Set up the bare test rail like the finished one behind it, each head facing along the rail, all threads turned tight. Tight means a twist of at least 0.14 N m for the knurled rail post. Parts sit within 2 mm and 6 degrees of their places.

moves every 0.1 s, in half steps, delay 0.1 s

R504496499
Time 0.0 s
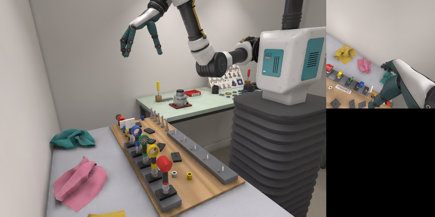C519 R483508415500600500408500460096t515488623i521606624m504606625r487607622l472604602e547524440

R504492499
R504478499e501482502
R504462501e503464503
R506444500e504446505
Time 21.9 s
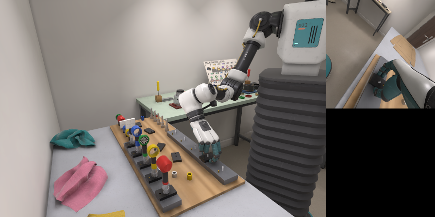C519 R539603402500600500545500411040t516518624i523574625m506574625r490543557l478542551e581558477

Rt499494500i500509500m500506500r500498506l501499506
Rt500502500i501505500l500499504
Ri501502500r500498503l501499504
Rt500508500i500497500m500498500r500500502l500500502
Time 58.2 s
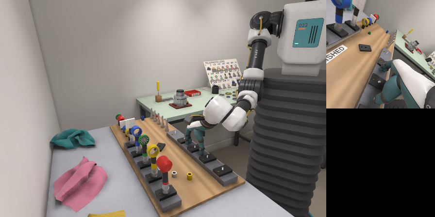C519 R528603419500600500458500591078t515501625i523592626m507596625r490540566l479539559e595554454

R501464502498496501500t500504500i500499500m500497500r499500500
R494460502500484500500t500510500i500496500m500494499r500500497l500501498
R486468507500468500500t500499500i500501500m501500500r499500500l500501500
R474478511500448500500i500501500m500499500r500500501l500500501
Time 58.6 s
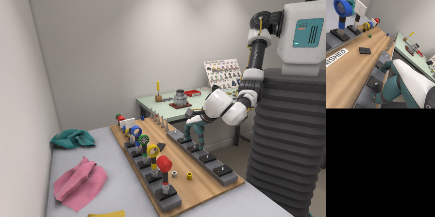C519 R528598420500600500454500589072t515505625i523591626m506593625r490540565l479539559e596555454

R463488515500428500500t500494500
R454494519500410500500
R449496522500400500500
R445496524499392503500
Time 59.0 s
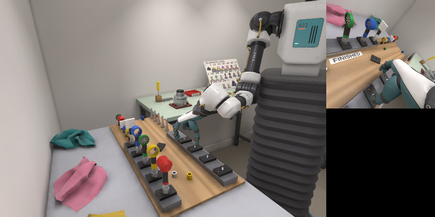C519 R519596423501600500414501552075t515501625i523592626m506592625r490540566l479539560e596560464

R444496522499390503500
R442496523498388501500
R443496520500390500500
R445498519498394501500
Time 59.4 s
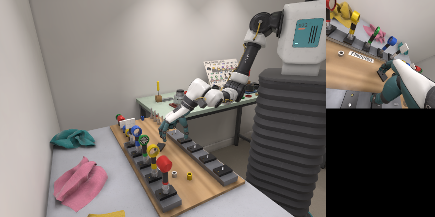C519 R507595427501600500402501478076t515501625i523592626m506592625r490540566l479539560e589563485

R451502517498402501500
R454514519497408499500
R457526515499416498500
R466530512498436501500
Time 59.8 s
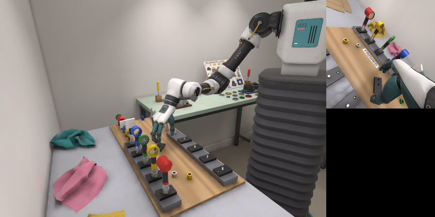C519 R497598431500600501437501422076t515501625i523592626m506592625r490540566l479539560e573555502

R475528509498454501500
R487518507498472501500
R495506504500484500500
R501500502500494500500
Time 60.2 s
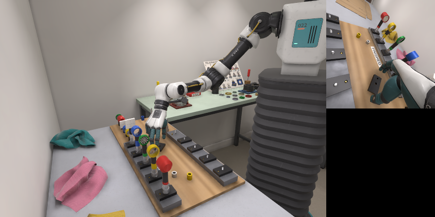C519 R493603432500600500461500408076t515501625i523592626m506592625r490540566l479539560e565550501

R502498499
hold
hold
R503498501
hold
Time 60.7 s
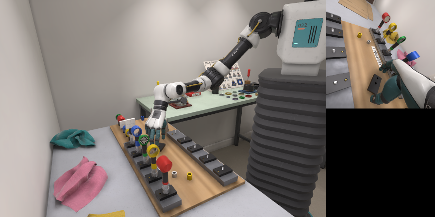C519 R492604433500600500464500407076t515501625i523592626m506592625r490540566l479539560e565549501

hold
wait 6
R503500501500498500500t500503500i500497500m500495500
R503506501
R502514499t500503500i500497500m500495500
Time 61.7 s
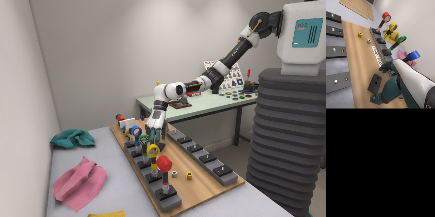C519 R492604433500600500465500407073t515502625i523590626m506590625r490540566l479539560e565549501

R502520499t500503500i500496500m500495500
R502520499t500503500m500495500
R502512499t500503500i500496500m500495500
R504504499t500503500i500496500m500495500
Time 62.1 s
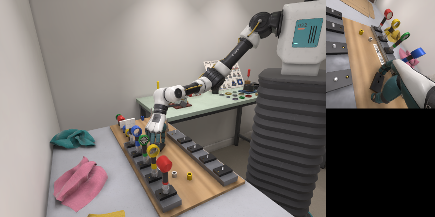C519 R492608433500600500465500406065t515505625i523587626m506584625r490540566l479539560e565550499

Rt500503500i500496500m500495500
Rt500504500i500496500m500495500
Ri500496500m500495500
Rt500504500i500495500m500495500
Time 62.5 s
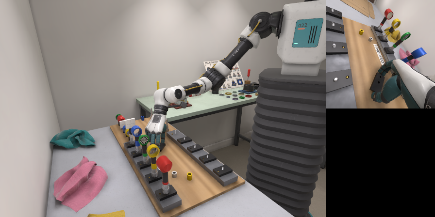C519 R492609433500600500465500406057t515508625i523583626m506578625r490540566l479539560e565550498

Rt500499500m500501500
Ri500495500m500501500
Ri500495500
Ri500495500
Ri500495500
Ri500494500
hold
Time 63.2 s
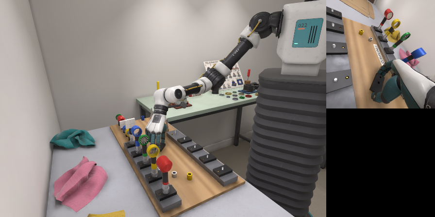C519 R492609432500600500465500406055t515508625i524578626m506578625r490540566l479539560e565550499

R503500503t500501500i500498500
Rt500507500i500497499m500497500r500500499l500500499
Rt501513500i499494499m500494499r500500497l501500497
Rt501516499i499491499m500493499
Rr500500497
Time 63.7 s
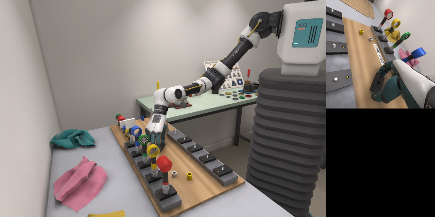C519 R492609433500600500465500406052t515509625i524576626m506577625r490540565l479539558e565550499

Rt501515498i499490498m500493498r500500497l501500497
Rm500492498
Ri499490498r500500497
Rt501515499r500500497l500500498
hold
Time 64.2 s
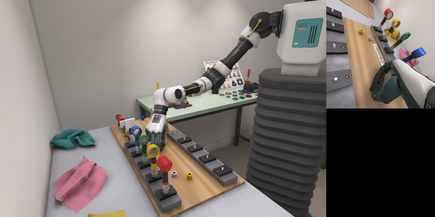C519 R492609433500600500465500406051t515509624i524576625m506576625r490540561l479539555e565550499

R503498501
R505490502t501516499m500494499r500501498l500501498
R506478506500504500500
R514454516500516500500
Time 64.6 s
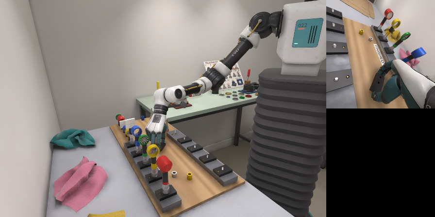C519 R492609433500600500465500406051t515509624i524575625m507576625r490540559l479539553e565550499

R525436529500530500500r500501499l500501499
R539426545500544500500
R549428555500554500500
R555438559500560500500m499493498r499501499l500501499
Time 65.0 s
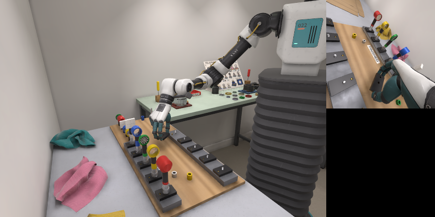C519 R497596440500600500444500417051t515509624i524575625m507576625r490541557l478541551e568549513

R557450560500564500500
R551466554500558500500
R540480541499548498500
R525490527501532497500
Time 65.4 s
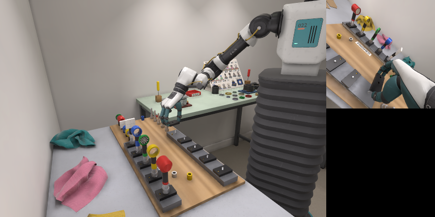C519 R508588451499600500416499446051t515509624i524575625m506576625r490542556l478542551e571544532

R514496514502518499500
R506496506
R504498501500502500500
hold
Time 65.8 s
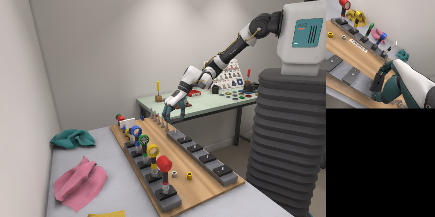C519 R510587454500600500410500456051t515509624i524575625m506576625r490542556l478542551e573543536

hold
hold
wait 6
R501498496
hold
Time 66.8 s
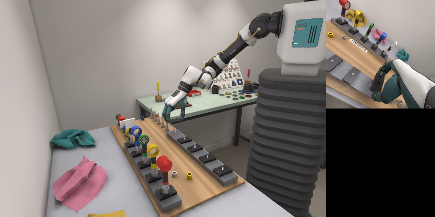C519 R510587454500600500410500456051t515509624i524575625m506576625r490542556l478542551e573542536

hold
R502496499
hold
hold
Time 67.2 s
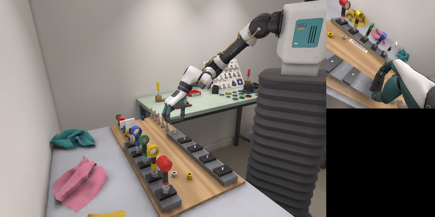C519 R510587454500600500410500456051t515509624i524575625m506576625r490542556l478542551e573543535

Rt500516499r500501500
hold
hold
hold
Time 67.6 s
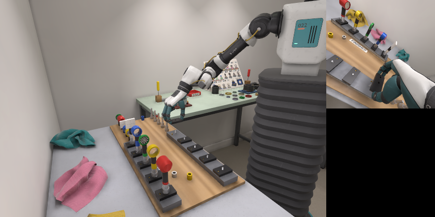C519 R510587454500600500410500456051t514509624i524575625m506576625r490543556l478542550e573542536

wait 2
R501506497500502500500
R499518498
R499536498
R499544498
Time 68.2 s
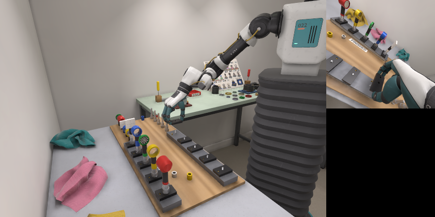C519 R510589454500600500410500457051t514509624i524575625m506576625r490543556l478542550e574544534

R501540497
R503528497
R504512499500502500500
R502504499
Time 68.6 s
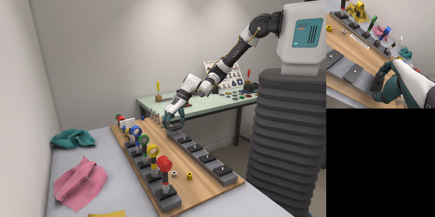C519 R510597454500600500410500457051t514509624i524575625m506576625r490543556l478542550e579550531

hold
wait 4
R502498499
R502500499
R502504499
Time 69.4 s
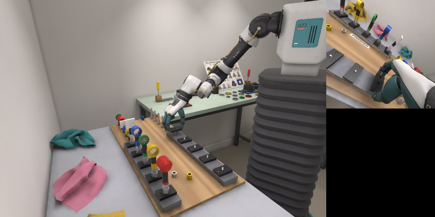C519 R510598454500600500410500457051t514509624i524575625m506576625r490543556l478542550e580551530

R501506497
R501508497
R501510497
R502510499
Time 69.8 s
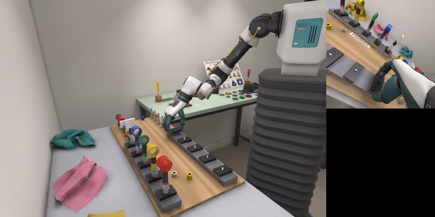C519 R510600454500600500410500457051t514509624i524575625m506576625r490543556l478542550e581552529

R502510499
R502510499
R501508497
R501504497
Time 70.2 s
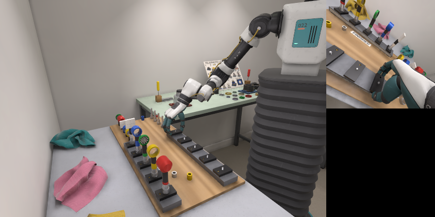C519 R510602454500600500410500457051t514509624i524575625m506576625r490543556l478542550e582553529

R501502497
Rt502516498i499492499
hold
hold
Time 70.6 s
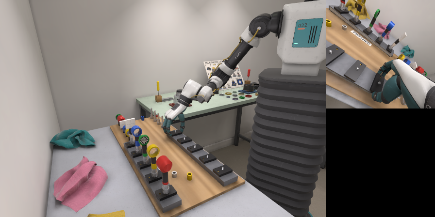C519 R510603454500600500410500457051t514509624i524575625m506575625r490543556l478542550e582554528

Rt501510499i500495499m500496499
Rt499502500i500499500m500499500
Rt499498500i500502500m500502500
R502498499t499496500i500504500m500504500
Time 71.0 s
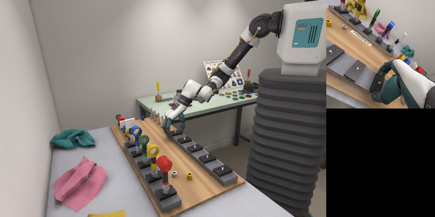C519 R510603454500600500410500457053t515508624i524576625m506576625r490543556l478542550e583554528

Rt500493500i500512500m500511500r500499501l500499501
Rt500492500i500513500m500512500r500498504l501497503
Rt501498500i500509500r500499504l500499504
Rt501502500r500499507l501499503
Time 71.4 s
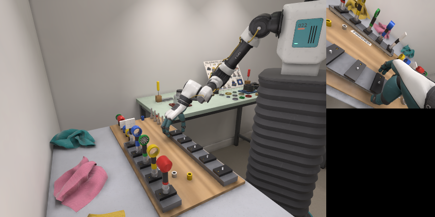C519 R510603454500600500410500457072t514501624i524588626m506587625r490541558l478540552e583554528

Rl501500506
Rr500499505
Rr500500502
R501494497r500500502
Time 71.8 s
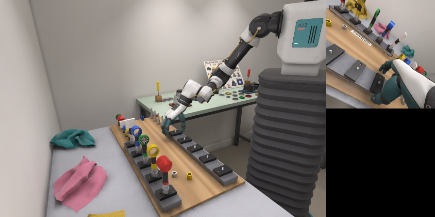C519 R510603454500600500410500457070t515504624i524589625m506589625r490540565l479539558e583554528

R500486500r500500501l500500501
R500468500500502500500
R497452510500508500500
R491438522500522500500
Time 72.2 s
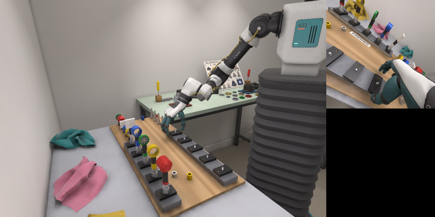C519 R510599454500600499409500458070t515504624i524589625m506589625r490540566l479539560e581552529

R480440545500538500500
R467450569500560500500
R458470591502580499500
R451484606502596499500
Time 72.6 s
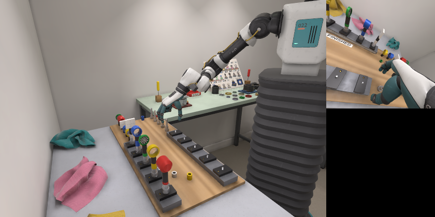C519 R505589465500600499401500488070t515504624i524589625m506589625r490540566l479539560e573541537

R443490615502604499500
R441494622500610500500
R440496625500612500500
R442498629502614499500
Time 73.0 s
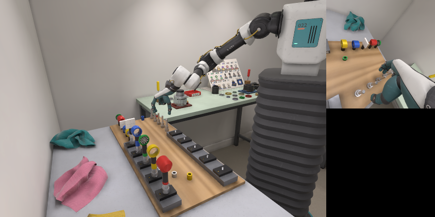C519 R494588488500600499417501556070t515504624i524589625m506589625r490540566l479539560e566533539

R443496622502608499500
R449496609502598499500
R461498588502578499500
R476504564500558500500
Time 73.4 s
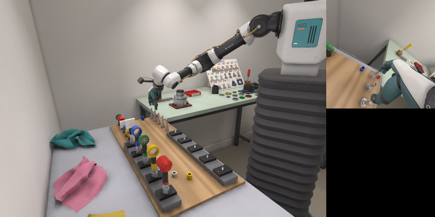C519 R482588512500600500473500596070t515504624i524589625m506589625r490540566l479539560e559531531

R486504543500538500500
R495502523500522500500
R500500511502510499500
R503498503502504499500
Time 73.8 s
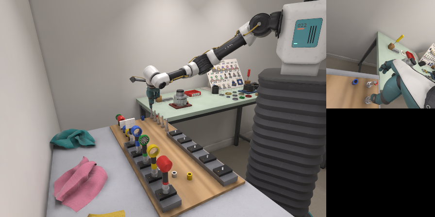C519 R479589519500600499498501600070t515504624i524589625m506589625r490540566l479539560e556533524

hold
R502496499
hold
hold
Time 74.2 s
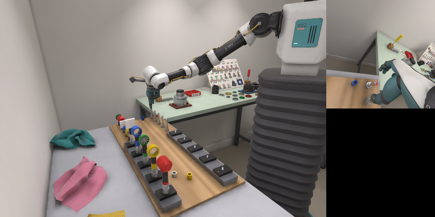C519 R479589520500600500499500600070t515504624i524589625m506589625r490540566l479539560e556533522

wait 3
R506496500
hold
R504494501
hold
hold
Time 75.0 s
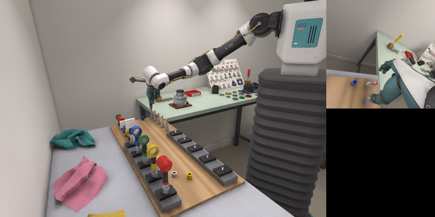C519 R479589520500600500498500600070t515504624i524589625m506589625r490540566l479539560e556533523

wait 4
R502502499t500506500i500495500m500495500
R502512499
R502528499t500506500m500495500
R503540497t500505500i500495500m500495500
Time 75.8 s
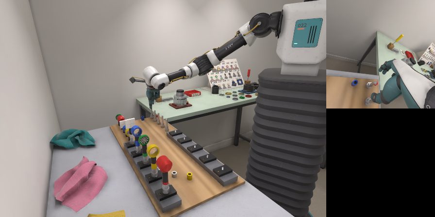C519 R478590520500600500499500600063t515508624i524586625m506586625r490540566l479539560e556534521

R501550497t500505500i500495500m500495500
R504556499t500505500i500495500m500495500
R504552499t500504500i500495500m501495500
R504546499t500504500i500495500m501495500
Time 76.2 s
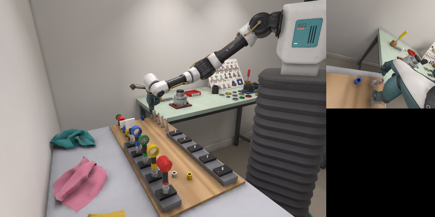C519 R478598520501600500499500600053t515513624i524581625m506581625r490540566l479539560e557539514

R502534499t500504500i500495500m500495500
R504520499t500504500i500495500m500495500
R504506499t500504500i500495500m500495500
Rt500504500i500495500m500495500
